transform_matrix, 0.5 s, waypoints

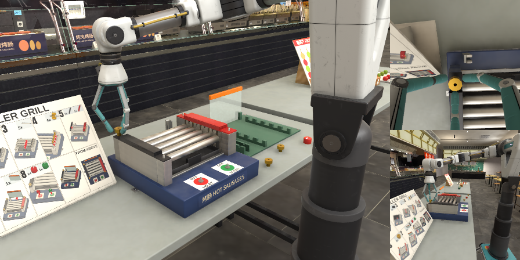R 654 3 943, 0 0 -100, -65 -76 0, 32, tips 0 -22 199, 19 12 199, -19 11 199. Base. Camera -140 641 1326, 57 -73 -37, -80 -61 -2
matrix: 0.757 -0.653 -0.002 0.654 -0.653 -0.757 0.000 0.003 -0.001 0.002 -1.000 0.943; gripper: 0.032; thumb: 0.000 -0.022 0.199; index: 0.019 0.012 0.199; middle: -0.019 0.011 0.199
base: 0.000 0.000 0.000

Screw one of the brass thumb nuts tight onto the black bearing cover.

matrix: 0.484 -0.875 -0.004 0.654 -0.875 -0.484 0.002 0.003 -0.004 0.002 -1.000 0.942; gripper: 0.008; thumb: 0.000 -0.013 0.199; index: 0.017 0.009 0.199; middle: -0.012 0.007 0.199
